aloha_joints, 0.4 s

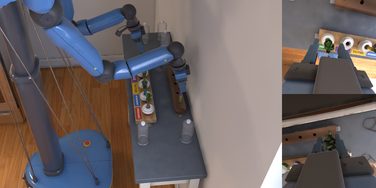R joints -11 23 81 -2 -93 10, 613 -122 1006, 21 0 -98, 0 -100 0, 34. L joints -4 -6 119 -1 -97 4, 447 195 1012, 28 0 -96, 0 -100 0, 54. Torso joints 834. Base. Camera 309 -1296 2147, 7 71 -71, 100 -9 0
[-0.068, -0.102, 2.083, -0.018, -1.701, 0.062, 0.57, -0.189, 0.409, 1.417, -0.039, -1.615, 0.181, 0.36, 0.834, 0.000, 0.000, 0.000]

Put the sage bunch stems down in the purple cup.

[0.077, -0.011, 2.089, 0.026, -1.787, -0.069, 0.77, -0.269, 0.385, 1.562, -0.057, -1.742, 0.251, 0.33, 0.834, 0.000, 0.000, 0.000]
